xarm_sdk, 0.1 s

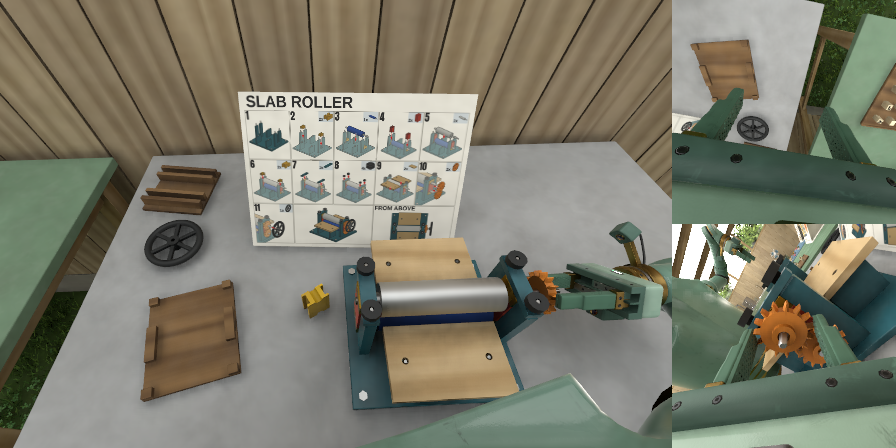R 254 -383 122, 22 98 1, 72 -15 -68, 62. L 339 337 291, 3 -1 -100, 29 96 0, 85. Base. Head -16 52. Camera 144 -21 551, 59 -17 -79, -28 -96 0
right.set_servo_cartesian([253.9, -382.7, 122.1, -89.0, -47.2, -13.3])
right.set_gripper_position(483)
left.set_servo_cartesian([339.0, 337.1, 291.0, -179.9, 2.1, 163.1])
left.set_gripper_position(660)
base.move(0.0, 0.0, 0.0)
head.move(-16.1, 52.1)

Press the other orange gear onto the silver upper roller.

right.set_servo_cartesian([253.9, -379.8, 121.8, -89.1, -47.2, -13.3])
right.set_gripper_position(407)
left.set_servo_cartesian([339.1, 337.0, 291.0, -179.9, 2.1, 163.1])
base.move(0.0, 0.1, 0.0)
